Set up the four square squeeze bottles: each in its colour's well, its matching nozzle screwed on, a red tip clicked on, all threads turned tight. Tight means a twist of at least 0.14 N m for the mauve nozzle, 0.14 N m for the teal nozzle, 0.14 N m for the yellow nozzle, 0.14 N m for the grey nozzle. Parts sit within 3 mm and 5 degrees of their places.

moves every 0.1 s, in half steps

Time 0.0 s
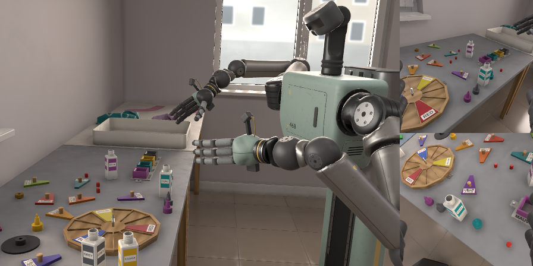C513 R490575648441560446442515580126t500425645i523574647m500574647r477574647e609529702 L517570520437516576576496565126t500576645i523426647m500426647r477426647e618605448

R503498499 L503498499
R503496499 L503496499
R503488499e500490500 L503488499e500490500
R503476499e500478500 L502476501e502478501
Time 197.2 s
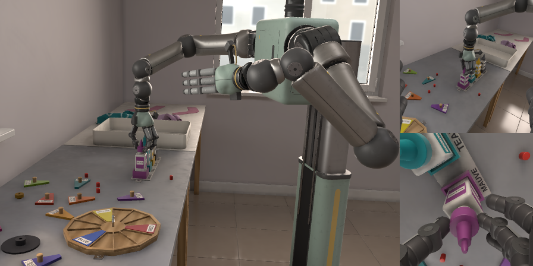C513 R445609659500600501581501442026t500475645i523529646m500518650r477529647e488509712 L509529540451516585586496551126t500576645i523426647m500426647r477426647e608558488

R500502500499610502500
R498502499501612503500
R498502499502612501500
R498502499500610500500e498508495
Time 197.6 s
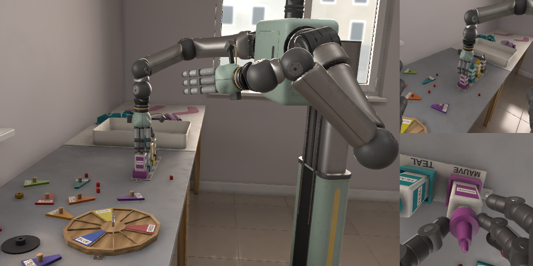C513 R444609659499600501511501401026t500475645i523529646m500518650r477529647e489513712 L509529540451516585586496550126t500576645i523426647m500426647r477426647e607559488

R497502501499612502500e497498496
R498502504500612500500
R498502504500610500500e499502497
R497502505500610500500e495498493
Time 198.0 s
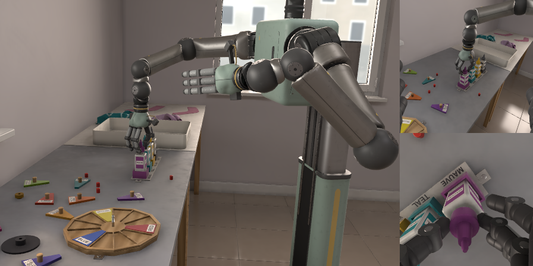C513 R444609659499600500434500425026t500475645i523529646m500518651r477529647e489513712 L509529540451516585586496550126t500576645i523426647m500426647r477426647e607559488

R497502505500610500500
R500502504500610500500e497500496
R500502504502606501500
R500502504500566500500e497498496
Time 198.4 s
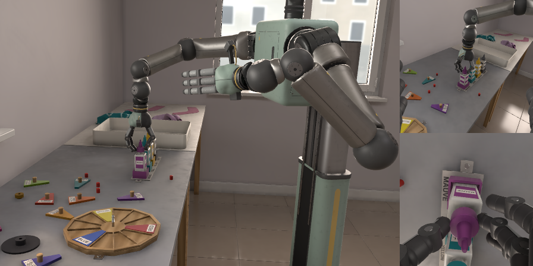C513 R443610659499600501400499492026t500475645i523529646m500518650r477529647e488513712 L509529540451516585586496550126t500576645i523426647m500426647r477426647e607559488

R503502504500522500500
R504502502500504500500
R504502502
Rt500501500m500487496
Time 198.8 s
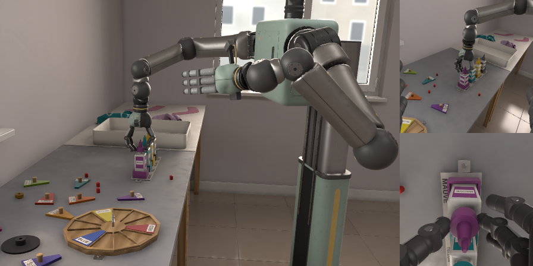C513 R443610659498600500400498497026t500475645i523529646m500518651r477529647e489512712 L509529540451516585586496550126t500576645i523426647m500426647r477426647e607559488

Rt500501500m500496499
R502502501501498498500t500500499m500501500
Rt500501499i500501500r500501500
R502500501500494500500i500502500m500502500r500502500
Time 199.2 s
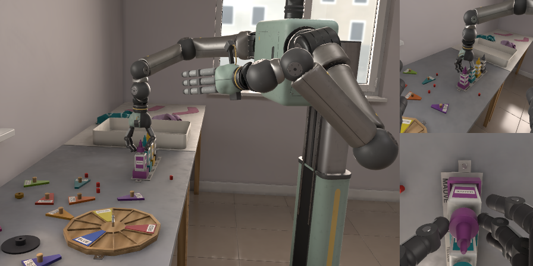C513 R443610659499600501400499496029t500473645i523529646m500519651r477529647e488512711 L509529540451516585586496550126t500576645i523426647m500426647r477426647e607559488

R504500502500480500500t500499500m500501500
R504498502500462500500t500497500i500504500m500503499r500504500
R502498501500432500500t500494500i500505500m500504498r500505500
R501498503500406500500t500495500i500504500m500503497r500503500
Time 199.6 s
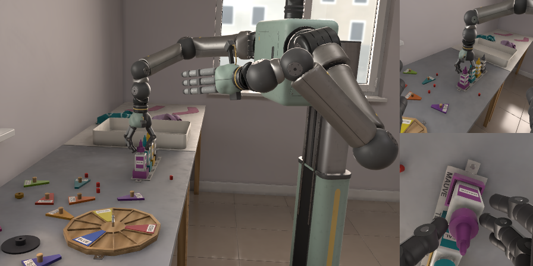C513 R443610660499600501410499457035t500470645i523534646m500522649r477533647e488511711 L509529540451516585586496550126t500576645i523426647m500426647r477426647e607559488

R502498501500396500500t500498500i500501500m500503497r500501500e493482492
R504498502500396500500i500499500m500505498r500499500
R504498502500396500500i500498500m500507499r500498500
R503500504501394498500i500497500r500497500
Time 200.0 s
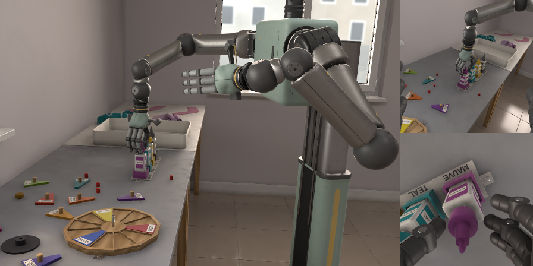C513 R443610660499600500468500405042t500468645i523533646m500528647r477533647e488508711 L509529540451516585586496550126t500576645i523426647m500426647r477426647e607559488

R503500504500394500500i500497500m500503500r500497500e493480492
R504498502500394500500i500497500r500497500
R504498502500396500500
R504498502500396500500i500498500
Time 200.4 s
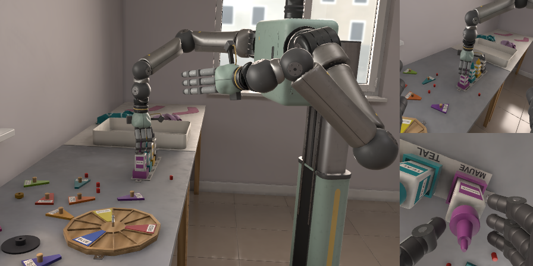C513 R443610660499600501546501411043t500469645i523531647m500529647r477530647e487504710 L509529540451516585586496550126t500576645i523426647m500426647r477426647e607559488

R504498502500396500500e495480488
R504500502500394500500
R503498504500394500500
R504498502500402500500
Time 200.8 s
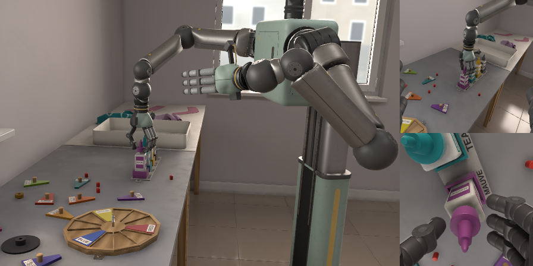C513 R444610660499600501595501470043t500469645i523530647m500529647r477530647e486500708 L509529540451516585586496550126t500576645i523426647m500426647r477426647e607559487

R502498501500438500500
Re496492491
hold
hold
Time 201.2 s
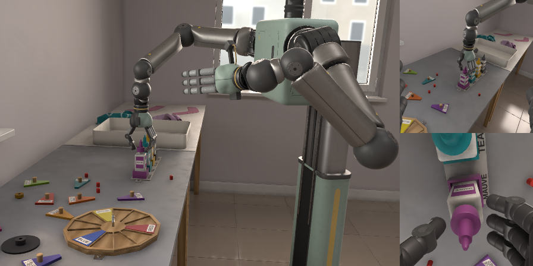C513 R444610660499600501599501488043t500469645i523530647m500529647r477530647e486498707 L509529540451516585586496550126t500576645i523426647m500426647r477426647e608559488

hold
hold
Rt500509500i500487501m500486501r500487501
Ri500485500m500488501r500485500
Ri500485499m500487501r500485499
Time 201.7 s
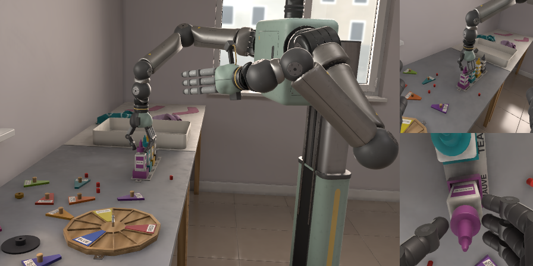C513 R444610660499600501599501488035t500472645i523525647m500524648r477525647e486498707 L509529540451516585586496550126t500576645i523426647m500426647r477426647e608559488

Ri500483497m500485498r500483497
Rt500505500m500484498
Rt500508500m500483497
Rt500511499
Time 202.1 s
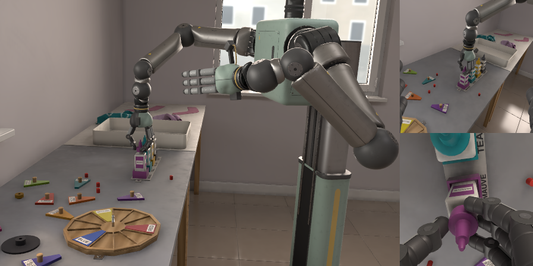C513 R444610660499600501599501488027t500473646i523506645m500518650r477506645e486498707 L509529540451516585586496550126t500576645i523426647m500426647r477426647e608559488

Rt500515497
Rt500517495
Rt500518493
hold
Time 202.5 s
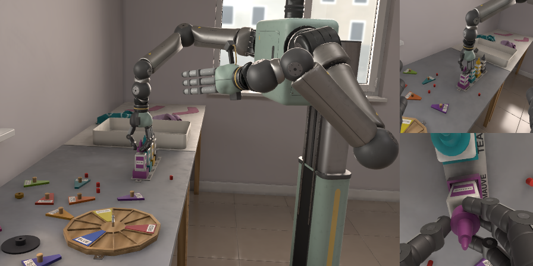C513 R444610660499600501599501488026t500476646i523505645m500520651r477505644e486498707 L509529540451516585586496550126t500576645i523426647m500426647r477426647e608559488

hold
R502502501499522502500
R502502501501548503500
R502502501502570501500
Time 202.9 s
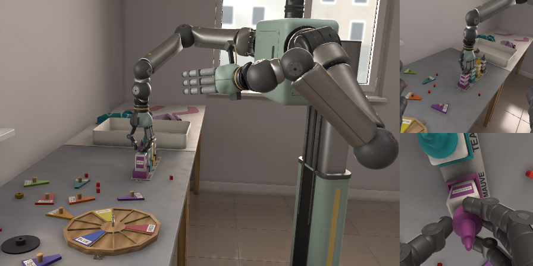C513 R444610660499600500597501476025t500478645i523505645m500521651r477505644e486499708 L509529540451516585586496550126t500576645i523426647m500426647r477426647e607559488

R500502500500584500500
R499502502499590502500e501516503 Le499498497
R499502502501590503500
R500502500501590503500
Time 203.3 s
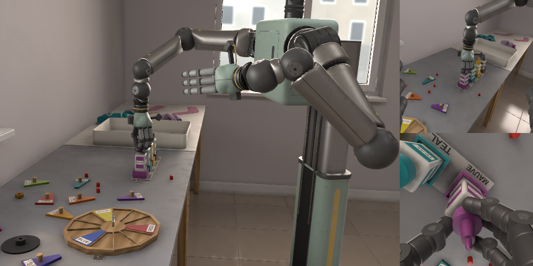C513 R444610660499600500558501419025t500478645i523505645m500521651r477505645e487503709 L509529540451516585586496550126t500576645i523426647m500426647r477426647e608559488

R501502503502592501500
R501502503502592501500
R501502503502590501500e498516499
R500502504502590501500
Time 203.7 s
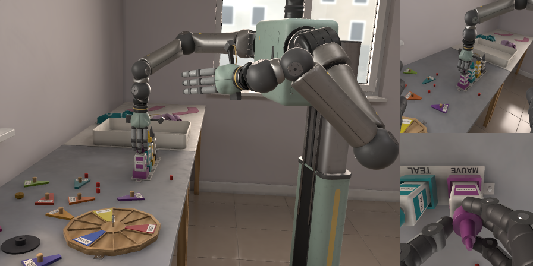C513 R443610660499600500493500400025t500479645i523505645m500522651r477505645e487506710 L509529540451516585586496550126t500576645i523426647m500426647r477426647e607559487

R500502504502584501500
R501502503500572500500e499506497
R503502504500560500500
R501502503502554501500
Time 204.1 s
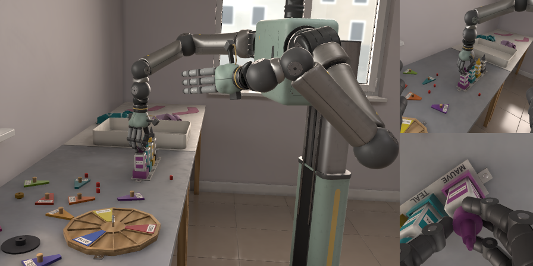C513 R443610660499600500447499415025t500479645i523505645m500522651r477505645e488508711 L509528540451516585586496550126t500576645i523426647m500426647r477426647e608558488

R503502504502548501500
R501502503500534500500
R501502503500522500500
R501502503501516498500t500497501
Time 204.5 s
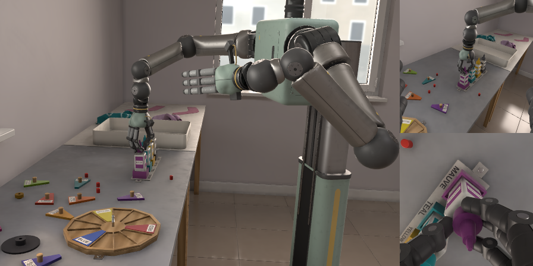C513 R443610660498600500423499436025t500479645i523504644m500522651r477505645e488510712 L509529540451516585586496550126t500576645i523426647m500426647r477426647e608559488

R502502501501516498500t500495501
R502498501500496500500t500494501
R502498501499488502500t500500499
Rt500507497
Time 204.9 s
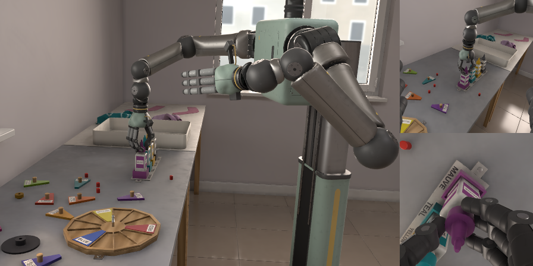C513 R443610660499600500423499437027t500470646i523504644m500515650r477505645e488510712 L509529540451516585586496550126t500576645i523426647m500426647r477426647e608559488

Rt500514495
hold
R502498501t500504500m500493498
Rt500498501m500498500
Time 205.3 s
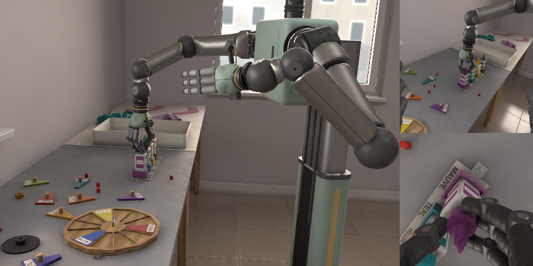C513 R443610660498600500423498436026t500472645i523504644m500516650r477505645e489510712 L509529540451516585586496550126t500576645i523426647m500426647r477426647e608559488

Rt500497501m500498500r500501500
Rt500498500i500501500m500499499
Rt500498500i500502500m500500499r500502500
R502498501t500498500i500503500r500502500
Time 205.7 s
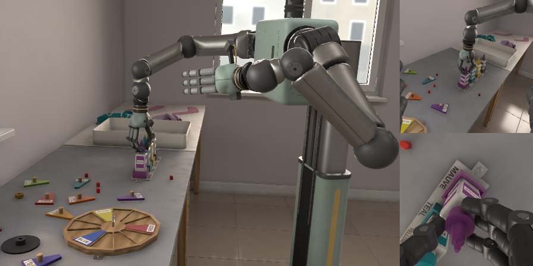C513 R443610660498600500423499436030t500468646i523505644m500516650r477506645e489510712 L509529540451516585586496550126t500576645i523426647m500426647r477426647e608559488

Rt500495500i500505500m500504499r500505500
Rt500493499i500514501m500507498r500513501
Rt500492499i500520502m500511498r500520502
Rt500495499i500519502m500511498r500519502
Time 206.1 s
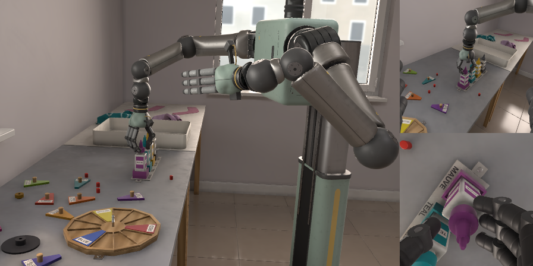C513 R443610660498600500423499437044t500462645i523520646m500524648r477520646e489510712 L509529540451516585586496550126t500576645i523426647m500426647r477426647e608559488

Rt500499499
Rt500501500
Rt500502500i500503500
Rt500503500
R502498501500498500500t500503500
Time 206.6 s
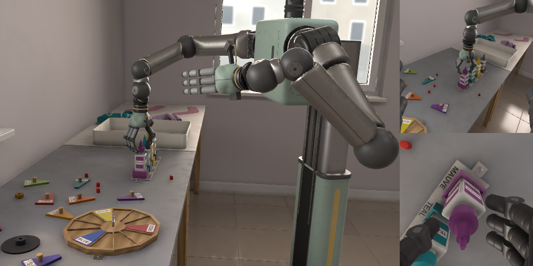C513 R443610660498600500423499437050t500462645i523529646m500529647r477529647e489510712 L509529540451516585586496550126t500576645i523426647m500426647r477426647e608559488

Rt500504500
R502500501500496500500t500504500
R504500502500490500500t500504500
R504498505500476500500
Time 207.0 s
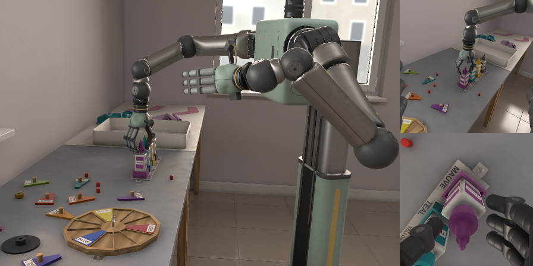C513 R443610660499600500426499433046t500466645i523529646m500530647r477529647e488510712 L509529540451516585586496550126t500576645i523426647m500426647r477426647e608559488

R507498504500462500500t500503500
R512498502500456500500
R515498501500462500500
R511498501499482502500
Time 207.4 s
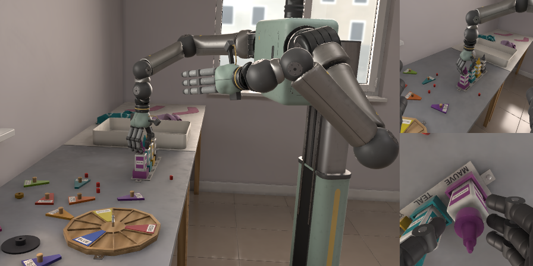C513 R445610660499600500448499415044t500468645i523529646m500530647r477529647e489509713 L509529540451516585586496550126t500576645i523426647m500426647r477426647e608559488

hold
R502498501500500500500
hold
Rt500503500i500498501m500496500r500497500
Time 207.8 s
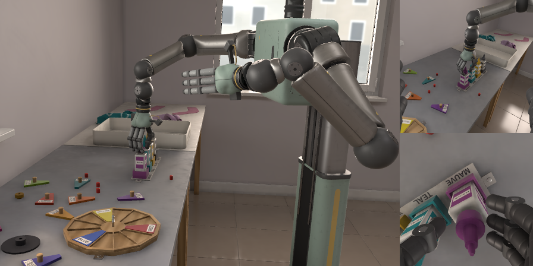C513 R446610660499600500450499413043t500469645i523529646m500530647r477529647e489509713 L509529540451516585586496550126t500576645i523426647m500426647r477426647e608559488

Rt500507500i500494500m500493500r500494500
Rt500510500i500491500m500490500r500491500
Rt500511500i500489500m500489500r500489500
R501500503500502500500t500512500i500488500m500488500r500488500
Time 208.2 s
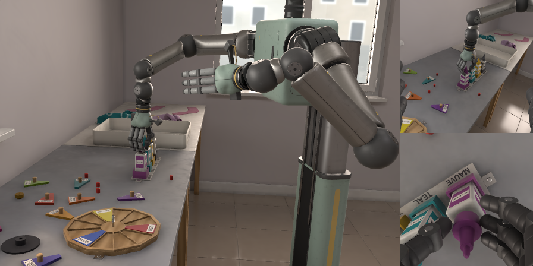C513 R445610660499600500450499414027t500476645i523522647m500521647r477521647e489509713 L509529540451516585586496550126t500576645i523426647m500426647r477426647e608559488

Rt500502500i500495500m500499499r500495500
Rt500499500i500495500
R502500501t500507497i500498499m500493497r500497498
Rt500524490i500490496m500484496r500489496
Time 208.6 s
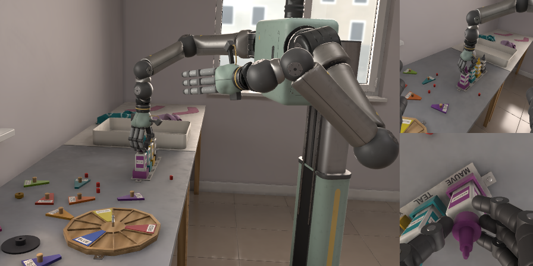C513 R445610660499600500449499414026t500477646i523515647m500521647r477516647e489509713 L509529540451516585586496550126t500576645i523426647m500426647r477426647e608559488

Rt500537479i500483492m500477492r500481492
Rt500541474i500481491m500473489r500477490
Rt500538476i500488494m500471488
Rt500535478i500495498m500469487r500475489
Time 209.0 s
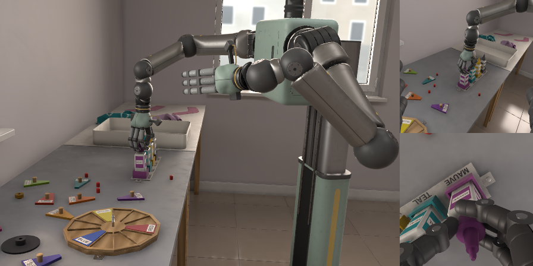C513 R445610660498600499449499414021t500484643i523497638m500523648r477517647e489509713 L509529540451516585586496550126t500576645i523426647m500426647r477426647e608559488

Rm500468487
R504498502502506501500i500501501r500474488
R504498502503514499500
R504498502501520498500
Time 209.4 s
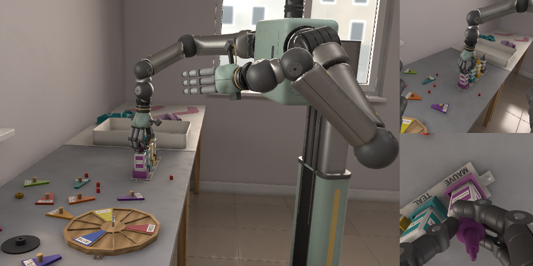C513 R445610660498600500445499416021t500484643i523496638m500523648r477517647e489509713 L509529540451516585586496550126t500576645i523426647m500426647r477426647e608559488

R502498501501522498500e497500494
R502498501501520498500
R502498501501514498500
R502498501500510500500
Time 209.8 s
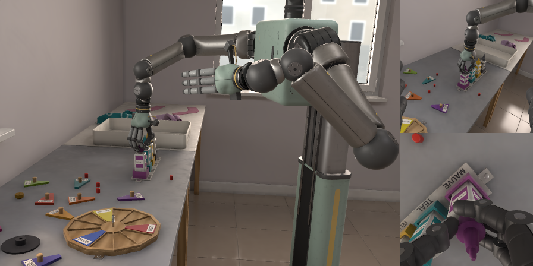C513 R445610660498600499435498424021t500484643i523497639m500523648r477518647e489510713 L509529540451516585586496550126t500576645i523426647m500426647r477426647e608559488

R502498501500498500500
hold
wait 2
Rt500534480
Rt500527486m500475491r500479491
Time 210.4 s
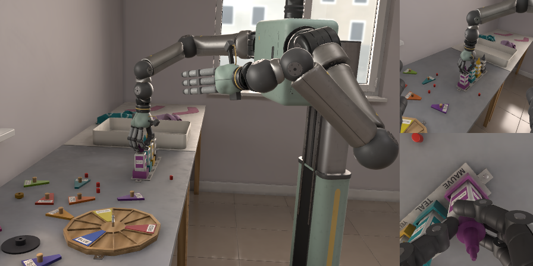C513 R445610660498600499436498423022t500483644i523497639m500523648r477518647e489510714 L509529540451516585586496550126t500576645i523426647m500426647r477426647e608559488

Rt500510496m500491498r500493498
Rt500499500m500500501r500500501
Ri500501500m500501500r500501500
Ri500502500
Rt500500499m500501499r500500499
Rt500498499i500504500m500502499r500502499
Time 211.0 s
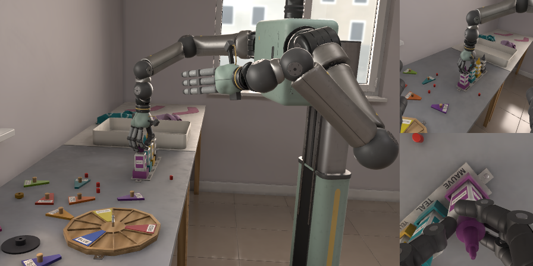C513 R445610660498600499436499423027t500481644i523498639m500525648r477520647e489510713 L509529540451516585586496550126t500576645i523426647m500426647r477426647e608559488

Rt500493500i500513504m500505499r500506499
Rt500487500i500524506m500508499r500510499
Rt500488501i500525507m500506500r500509500
Rt500492501i500519505m500502500r500505500
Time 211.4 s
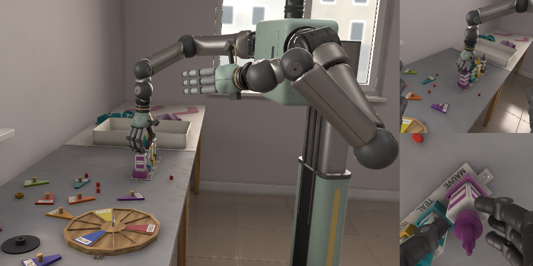C513 R445610660498600499436499423044t500470644i523521645m500532647r477529646e489510713 L509529540451516585586496550126t500576645i523426647m500426647r477426647e608559488

Rt500497500i500511502
Rt500500501i500506501m500498499
hold
hold
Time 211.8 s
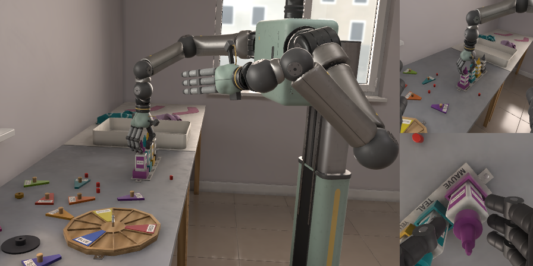C513 R445610660498600499436499423044t500469645i523528646m500530646r477530646e489510713 L509529540451516585586496550126t500576645i523426647m500426647r477426647e608559488

R504476502
R504450502i500501500
R506430501e502462508
R511424501e504446505
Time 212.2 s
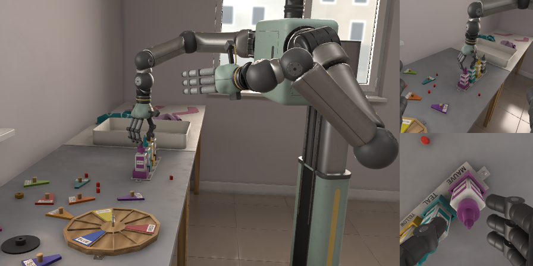C513 R446598660498600499436498423043t500469645i523529647m500530646r477530646e490505715 L509529541451516586586496550126t500576645i523426647m500426647r477426647e608559488

R520440501e508448511
R533462502e511460513
R554476502e513466514
R574486501e518474521
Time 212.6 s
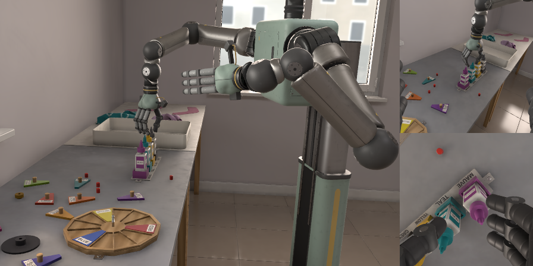C513 R453591660498600500436498423043t500469645i523529647m500530646r477530646e493495718 L509529540451516586586496550126t500576645i523426647m500426647r477426647e607559487

R589498503e523490528
R594508503e522506530
R572506502
R545504501
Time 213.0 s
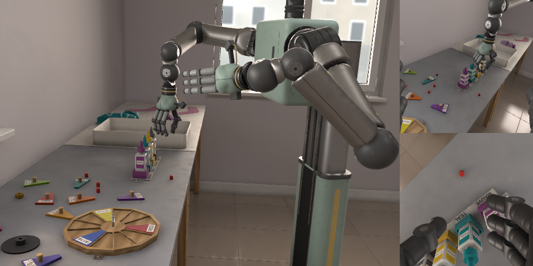C513 R471592660497600500436498423043t500469645i523529647m500530646r477530646e498495724 L509528541451516586586496550126t500576645i523426647m500426647r477426647e607559487

R520502501
R506500501
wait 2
Rt500499500i500501500
Rt500493502i500510502m500506502r500511502
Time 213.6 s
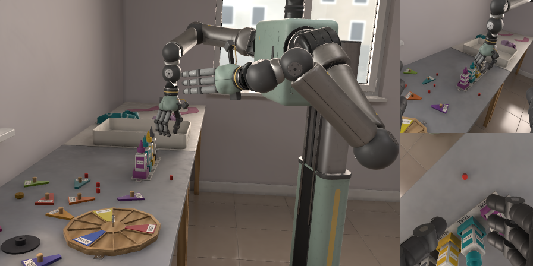C513 R473592660498600500436498423043t500469645i523529647m500530646r477530646e498495725 L509529540451516585586496550126t500576645i523426647m500426647r477426647e607559487

Rt500479504i500530502m500520504r500534502
Rt500464502i500550496m500535502r500554494
Rt500465499i500558484m500537498r500561481
Rt500471496i500539486m500527497r500537485
